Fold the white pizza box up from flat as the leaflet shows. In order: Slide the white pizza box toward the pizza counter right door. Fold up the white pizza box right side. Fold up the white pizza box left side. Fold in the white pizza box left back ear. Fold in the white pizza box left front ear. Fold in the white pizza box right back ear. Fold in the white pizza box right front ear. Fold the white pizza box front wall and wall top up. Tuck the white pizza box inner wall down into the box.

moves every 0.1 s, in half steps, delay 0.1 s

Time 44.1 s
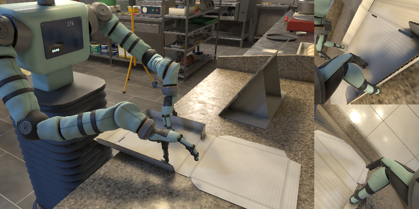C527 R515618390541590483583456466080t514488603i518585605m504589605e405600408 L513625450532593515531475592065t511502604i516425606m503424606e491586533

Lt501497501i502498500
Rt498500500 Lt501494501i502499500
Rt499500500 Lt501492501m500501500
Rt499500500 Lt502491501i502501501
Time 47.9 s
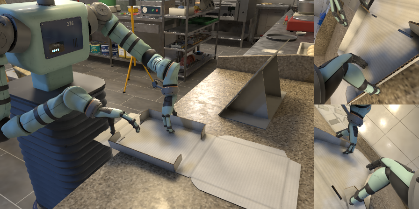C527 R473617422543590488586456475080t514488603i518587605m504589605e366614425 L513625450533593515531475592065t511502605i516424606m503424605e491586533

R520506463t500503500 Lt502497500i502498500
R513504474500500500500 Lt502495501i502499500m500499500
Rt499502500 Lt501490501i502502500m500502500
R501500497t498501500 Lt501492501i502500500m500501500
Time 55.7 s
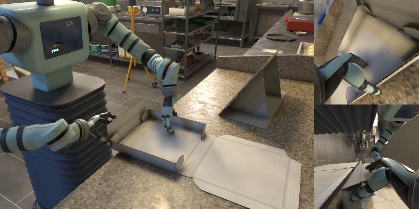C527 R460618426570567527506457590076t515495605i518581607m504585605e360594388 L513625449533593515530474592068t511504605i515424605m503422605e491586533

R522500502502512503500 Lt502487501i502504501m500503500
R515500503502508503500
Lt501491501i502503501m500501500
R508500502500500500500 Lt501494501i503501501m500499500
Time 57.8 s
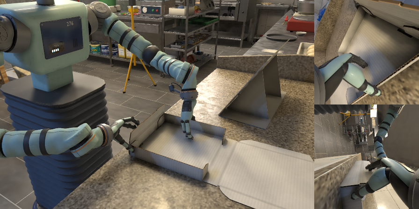C527 R480618417570568523513456589074t514496605i518581607m505585605e377594387 L529625440533593516530474592069t512505604i515426605m504422605e493578519

R515500498499506507500
R527502494500512516500 Lt501495501
R529504495496514525500 Li503495500
R525504495494512533500
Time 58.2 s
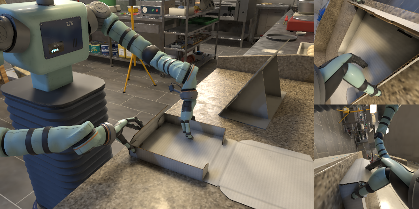C527 R483618415563575518523459588074t514497605i518582607m506587605e380591384 L529625440533593516530473592069t512506604i515426605m504422605e493578519

R519506496494510531500
R517506497495508524500 Lt501496501
R513508499494506522500
R512508498493504525500
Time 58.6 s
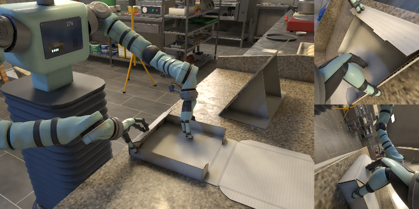C527 R485618415549586513534468588073t514498606i518583606m505586605e386584379 L529625440533593516530473592069t512506604i515426605m504422605e493578519

R512510498492502530500
R512512498490500535500
R510514501486498533500
R506518503484498529500t500503500
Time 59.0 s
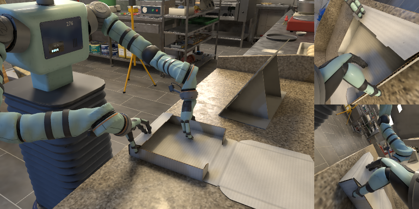C527 R485619414529595508539480590071t513500606i518584606m504585605e396576377 L529625440533593516530473592069t512506604i515426605m504422605e493578519

R502522503483498526500t500504500i499496501
R500526504478498522500t500505500i500495501m500498500
R498528505477498520500t500505500i501493501m500497500
R496526505479496519500t500506500i502490502
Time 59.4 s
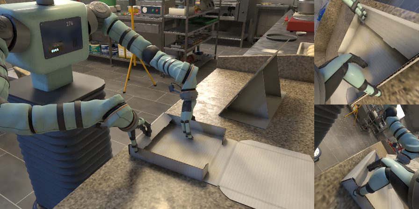C527 R485621414514599499539496592069t513503606i513588604m504583605e402572377 L529625440533593516530474592069t512506604i515426605m504422605e493578519

R495520503486496512500t500508500i504488503m500497500
Rt500510500i504488502m500496500
Rt500511500i504488502m500496500
Rt501513499i504488501m500496500
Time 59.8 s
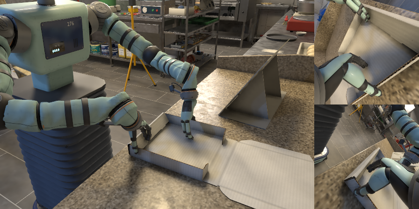C527 R485622414510599494539502592061t512505606i513581606m503578605e404570377 L530625440533593516530474592069t512506604i516426605m504422605e493578519

Rt501514499i504488501m500497500
Rt501515499i503488501m500496500
Rt501517498i503488500m500495500
hold
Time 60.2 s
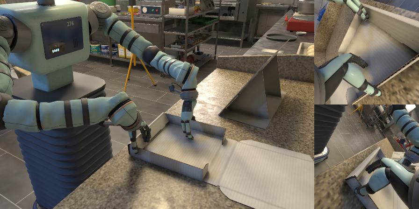C527 R485623414509599493539503592052t513508605i514573606m503573605e404570377 L530625440533593516530474592069t512506604i516426605m504422605e493578519

R497506506500504504500t501515499m500498500
R495506507504518507500t500505500i503500500m500503500e497496495
R495506507507528508500t500494500i503507500m500507500
R492504507508532509500t502490500i502510500m500508500
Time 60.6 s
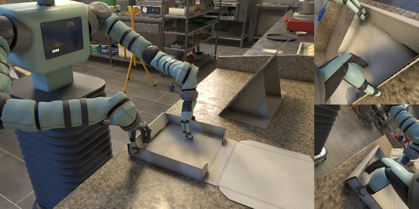C527 R484623414505600495550502587051t511508605i516570606m503575605e403569376 L529625440533593516530474592069t512506604i516426605m504422605e493578519

R491504505508534509500t502493499i502509499m500503500
R491506505509534511500i502507499
R491506508510532513500t500502500i502499500m500496500
R492506509508532514500t500508501i502495501
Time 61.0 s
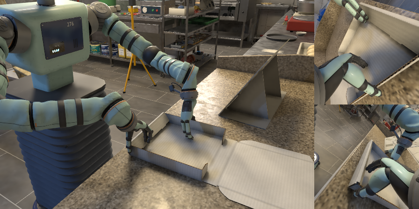C527 R482623415497600501571501571063t513501604i515577605m503577605e400569374 L530625440533593516530474592069t512506604i516426605m504422605e493578519

R494506510510532513500t501520499i502487500m500493499
R496506509512532514500t502533495i501477499m500489499
R497506511512532514500t505543489i501470496m500487498
R498506513511530512500t505536491i501478496m500492499
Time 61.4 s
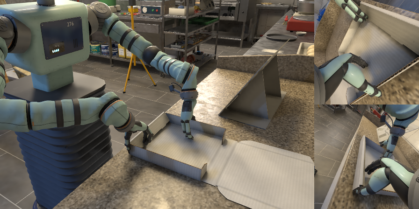C527 R481623416490599511586503551036t511514605i516562605m503566604e399568374 L530625441533593516530473591070t510508603i516428605m504422605e494578519

R502504515513530511500t505532490i501482495m501488498
R503504514517532509500t504522493i501491497m500492499
R503504514517532509500t504519495i500495499m500495500
R504504516516532507500t504510498i500503501m500503501
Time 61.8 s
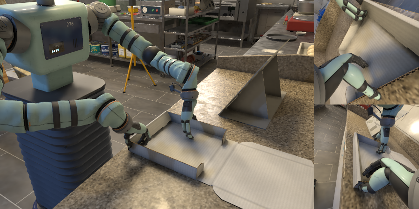C527 R481623417487596525595505530022t508519604i517552603m503555603e397569373 L530625441533593516531473591072t508510602i516430605m504422605e494578519

R505506513517532506500t505501500i501509502m500507502
R505506513519532505500t506497501i501513502m500508502
R503508514518532504500t509502501i501508502m500503501
R502510512518532504500t511505501i500504501
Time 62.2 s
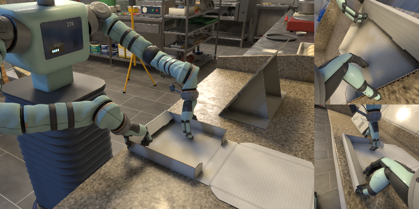C527 R482624419492592539600506507039t504511604i518563605m503563605e395571373 L530625441533593516531474591072t508510602i517430605m504422605e494578519

R503508510518534504500t509509500i500499500
R501508511519534501500t509523497i500490498m500495499
R501508511520534498500t511537490i499481494m500491497
R503508510520534498500t514547483i499476491m500487496
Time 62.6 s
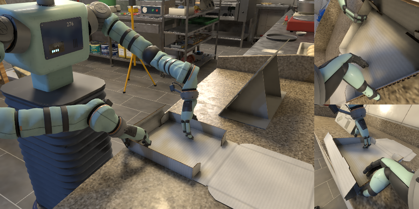C527 R481624419501586552598508484029t501513603i517553603m504558604e390574374 L530625441533593516531473591072t507510602i517430605m504422605e494578519

R504508511519534496500t515543485i499484494m500491497
R509510511519534496500t514534489i500496499m500497499 L497514499
R509514511519534494500t516530492i500504503m500499501
R508516509521536493500t516519498i501512505m499503502
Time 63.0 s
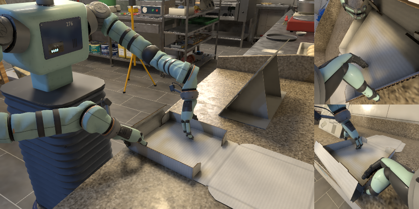C527 R481623420515578560593510464015t493519601i517540599m505554602e384579376 L530625441533593516531473591072t505510602i516430605m504422605e493578519

R507518508518532492500t515504503i501519506m498508503
R506522506513522490500t516497504i501520505m498508502
R507522508511512491500t524505505i501502502m498497501
R508520509t524506505i500496500
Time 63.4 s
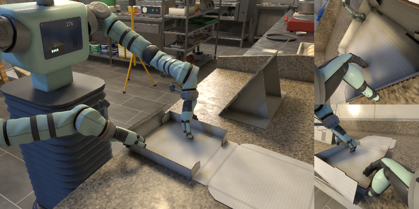C527 R481623419527573563588508453030t488516599i518559606m506559605e379584378 L530625441533593516531473591072t505510602i516430605m504422605e494578519

Rt524504505
Rt524504505i500495500m498495500
Rt524503505m498495500
Ri500496500m498495500
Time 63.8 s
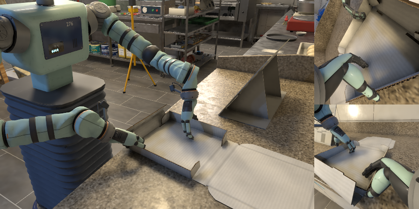C527 R481623418528573563588507453026t489514600i518551605m506554606e379585378 L530625441533593516531473591072t505510602i516430605m504422605e494578519

Rt524503505i500495500m498494500
Ri500495500m498494499
Ri500495500m498493499
Ri500494500m498493499
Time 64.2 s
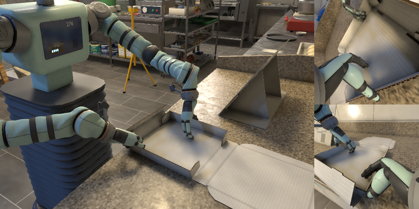C527 R482623418528573563588507453024t489512600i518546606m505551606e379585378 L530625441533593516531473591072t505511602i516430605m504422605e494578519

Rm498493499
Rm498493499
Rt523505505m499492499
R503516517507506501500t523512503i499495498m499496497
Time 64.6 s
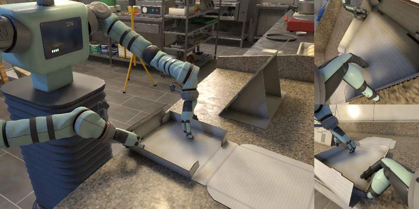C527 R482624418528572563588507453022t489510600i518542605m504548607e379585378 L530625441533593516531473591072t505511602i516430605m504422605e494578519

Rt523529498i498486493m500491494
Rt524543490i497478487m500487492
Rt525546486i498480487m500486493
Ri499489492
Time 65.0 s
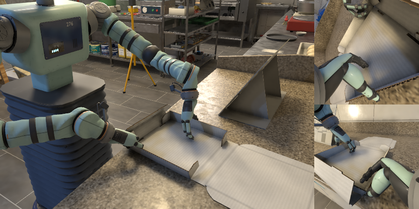C527 R481624418528572563588507453000t489524598i515521594m505540601e378585379 L530625441533593516531473591072t505511602i516430605m504422605e494578519

Rt525536487i500498499m500489496
Ri500498498
hold
hold
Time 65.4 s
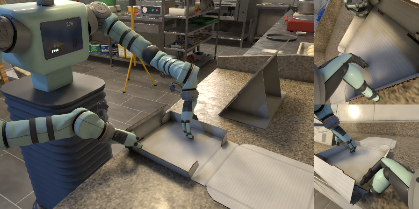C527 R481624419528572563588506454000t487529596i515520593m504538602e378586379 L530625441533593516531473591072t505511602i516430605m504422605e494578519

hold
hold
R505504504504502502500t525530491i500502502m500493497
R503500501500500500500t523522498i501512508m500500499
R503498501t519502505i502529512m499514503
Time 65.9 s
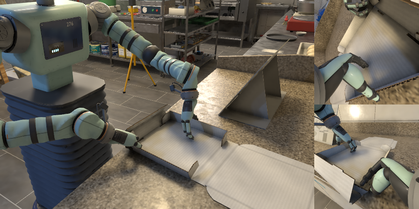C527 R481625418527573563589505455000t489533597i516523596m505537602e378585378 L530625441533593516531473591072t505511602i516430605m504422605e494578519

Rt518489507i502536510m500517503
Rt521487507i501526505m499516502
Rt525488507i501514501m499518502
Rt528490506i500505500m499515501
